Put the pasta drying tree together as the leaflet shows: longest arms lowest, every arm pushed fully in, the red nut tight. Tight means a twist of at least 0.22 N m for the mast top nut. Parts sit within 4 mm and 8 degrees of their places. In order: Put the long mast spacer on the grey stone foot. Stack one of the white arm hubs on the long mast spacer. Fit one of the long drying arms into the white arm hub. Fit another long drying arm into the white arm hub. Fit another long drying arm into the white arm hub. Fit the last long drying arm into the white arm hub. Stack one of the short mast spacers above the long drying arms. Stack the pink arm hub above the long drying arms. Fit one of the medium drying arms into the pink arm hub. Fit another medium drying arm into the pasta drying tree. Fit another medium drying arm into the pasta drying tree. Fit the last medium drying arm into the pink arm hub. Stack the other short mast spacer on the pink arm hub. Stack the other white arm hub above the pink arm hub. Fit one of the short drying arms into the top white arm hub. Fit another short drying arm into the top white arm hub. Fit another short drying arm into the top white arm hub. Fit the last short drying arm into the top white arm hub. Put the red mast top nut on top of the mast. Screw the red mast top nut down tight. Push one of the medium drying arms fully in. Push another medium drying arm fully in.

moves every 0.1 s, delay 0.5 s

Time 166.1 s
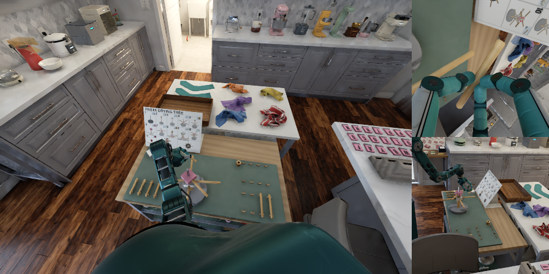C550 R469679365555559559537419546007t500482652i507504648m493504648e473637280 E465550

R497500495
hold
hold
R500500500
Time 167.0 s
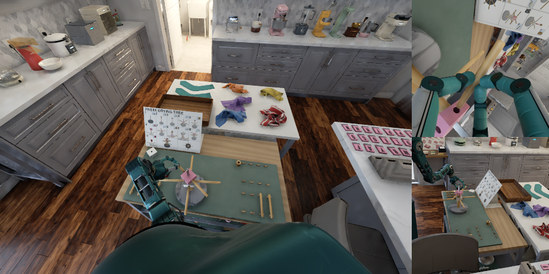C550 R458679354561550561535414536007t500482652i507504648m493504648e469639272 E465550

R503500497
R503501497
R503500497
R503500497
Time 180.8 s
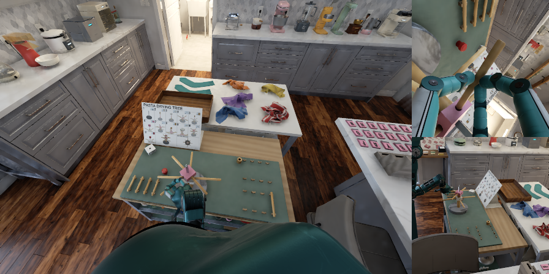C550 R460669320441549564466413536006t500482652i506504648m493504648e493647228 E465550

R505500503500498500500
R505501503501498499500
R504502503502498498500
R504502503502499498500
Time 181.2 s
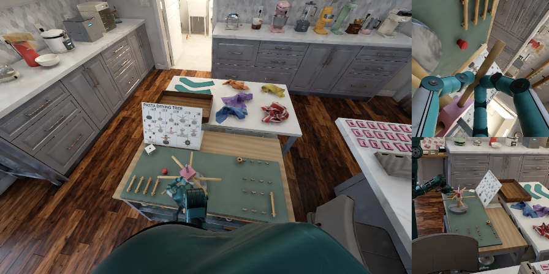C550 R462669321441549564466413536006t500482652i506504648m493504648e492648229 E465550

R503501502
hold
hold
Rt500514493i491495494m508495494
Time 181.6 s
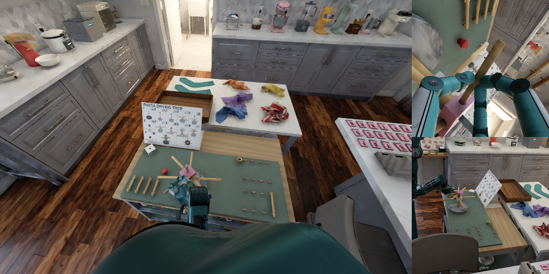C550 R464670322439549562465413534006t500482652i506504648m493504648e492648230 E465550

R501501501t500507497i499500499m500500499
R501501500t500499499i509505503m491505503
Rt500496500i513507504m487507504
R500501498t500496501i514508505m487508505
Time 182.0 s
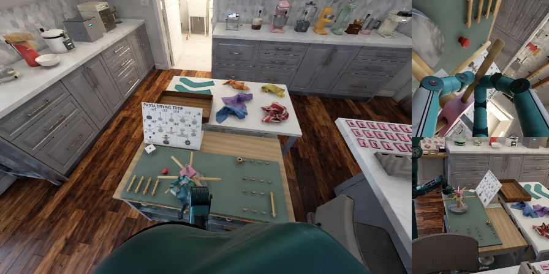C550 R465670323439549562463413533006t500482652i506504648m494504648e492648230 E465550

R500499496i508505502m490506503
R504494490i503502501m497502501
R510490484500499499500
R516487478501496497500i499500500m502499500
R521486476502492495500
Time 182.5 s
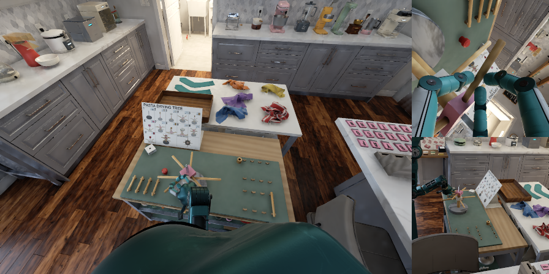C550 R465670322440549563463413533024t500479652i517510652m483510652e492648230 E465550

R526489476503487492500
R530493477504484488500
R537498479504485485500
R543501480504489484500
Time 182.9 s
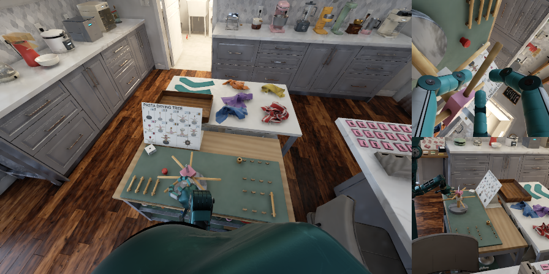C550 R469667316439550562461414532030t500477653i520512653m480512653e490647226 E465550

R550505482502495484500
R556508485501500483500
R559510491501503481500
R560512496500505479500
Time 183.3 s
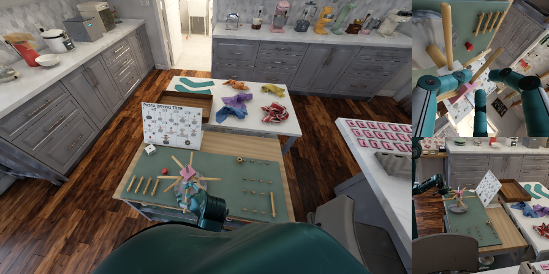C550 R481664306436557552443420518029t500477653i520511653m481511653e485647225 E465550

R561515501499505479500
R561516504498504480500
R562517507496502482500
R562518509493501484500
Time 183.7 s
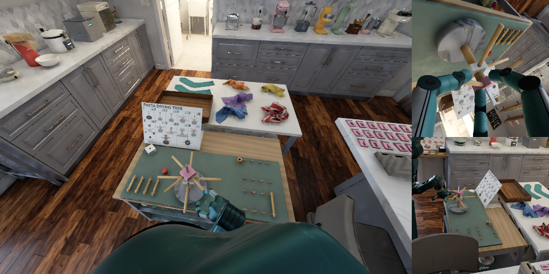C550 R503667300449569552426435514029t500477653i520511653m481511653e481647229 E465550

R561519510491500485500
R560520511490500486500
R560521513489500488500
R559522514488499490500
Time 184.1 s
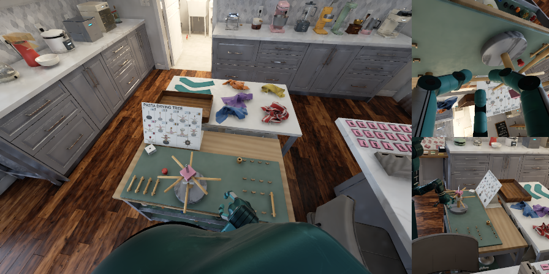C550 R528673301472581552412457519029t500477653i520511653m481511653e485648235 E465550

R557523513486498491500
R554524513485497492500
R550525513485497493500
R545525513485496494500
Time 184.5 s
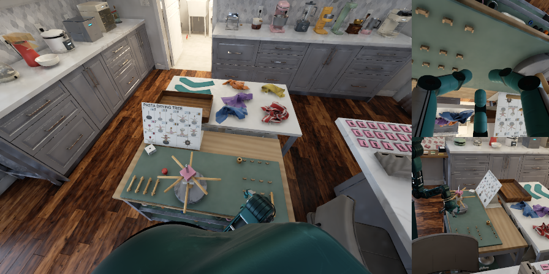C550 R553682305487591540406476523029t500477653i520511653m481511653e497648246 E465550

R536524511486495495500
R526521508488495496500
R517518506491496497500
R511513505494497498500
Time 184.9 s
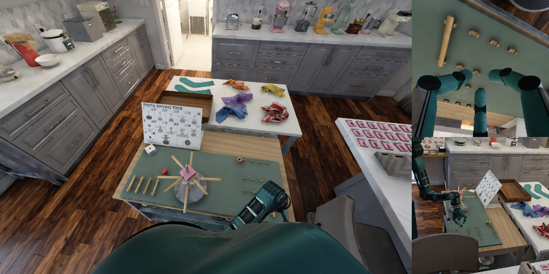C550 R576692309495598520403490523029t500477653i520511653m481511653e512644259 E465550

R505507502497498499500
R502502501
hold
hold
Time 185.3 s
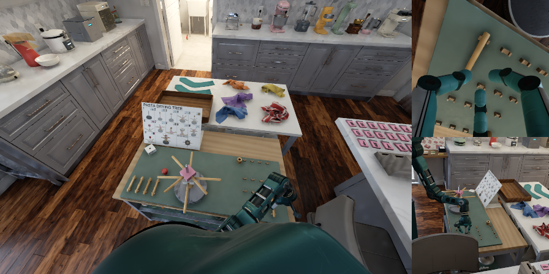C550 R588701312498600503402498517029t500477653i520511653m481511653e522638269 E465550

R499508500500500499500t500498500i502501500m498501500
R499516500t500494500i505503500m494503500
R499520500
R501519500
R500518500i502501500
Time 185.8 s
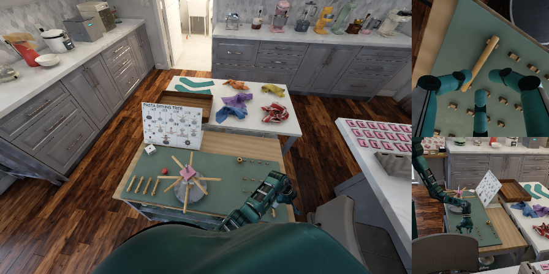C550 R589703313499600500401499516029t500477653i520511653m481511653e524637271 E465550

R500514500
R500508500
hold
hold
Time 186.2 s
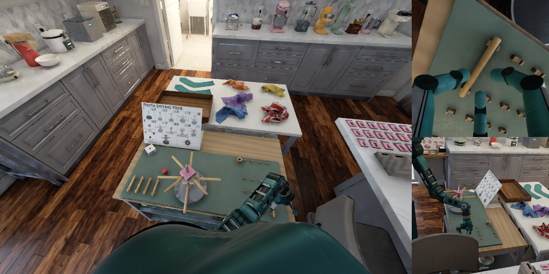C550 R589709313500600500401500515039t500472653i524514653m476514653e525636272 E465550

hold
hold
Rt500504500i497498500m503498500
Rt500510500i493496500m508495500
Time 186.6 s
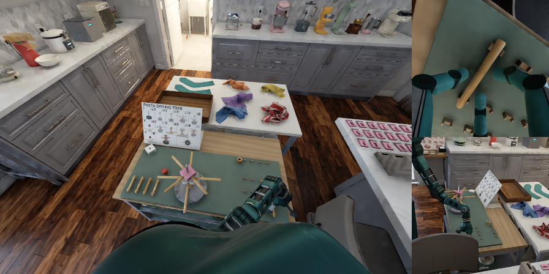C550 R589714313500600500401500515041t500471653i525514653m475514653e526635273 E465550

Rt500513500i489494500m511494500
Rt500503499i497499499m503498499
Rt500508497i490494496m510494496
Rt500513493i485491491m516491491
Rt500517492i480488489m520488488
Rm516491490
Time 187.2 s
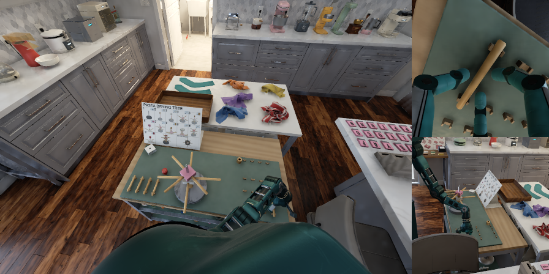C550 R589714313500600500401500516031t500478653i521512653m479512653e526635273 E465550

Ri489493494m512493493
Rm511494493
R500498500i490494493
R500490500
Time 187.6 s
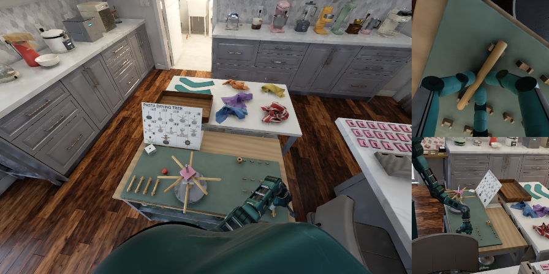C550 R589714313500600500401500516010t500483652i510506648m490506649e526635273 E465550

R500481500500501500500
R499478501503508500500
R497480501507516500500
R495482502510523501500
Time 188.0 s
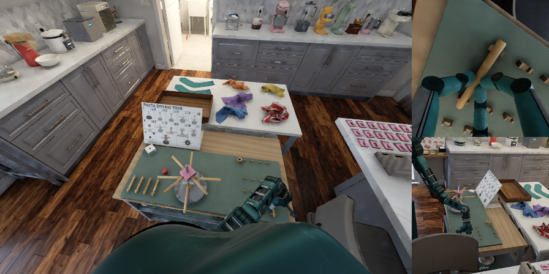C550 R589714313500600500401500516007t500482652i507504648m493504648e526635273 E465550

R493482503512527501500
R491483505513529501500
R489485506514529502500
R487485507514528502500
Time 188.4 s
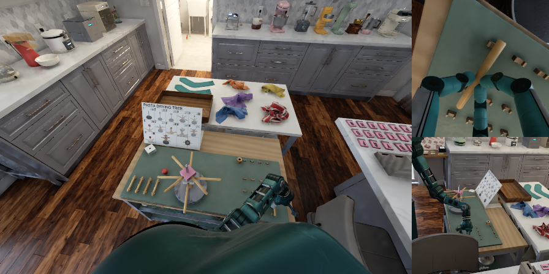C550 R589707313500600503403500523007t500482652i507504648m493504648e524637271 E465550

R485486507514528502500
R485487509515528502500
R484488510515527503500
R482488510515527503500
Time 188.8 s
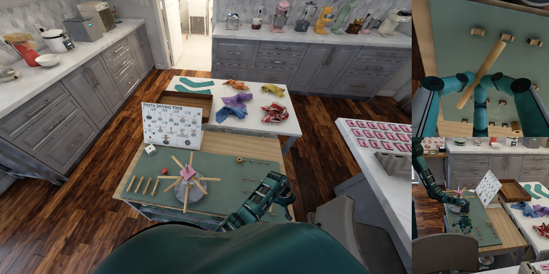C550 R586701315503598518415493553007t500482652i507504648m493504648e521639269 E465550

R481488510514527503500
R480488511514526503500
R480488512514526503500
R479489512514525504500
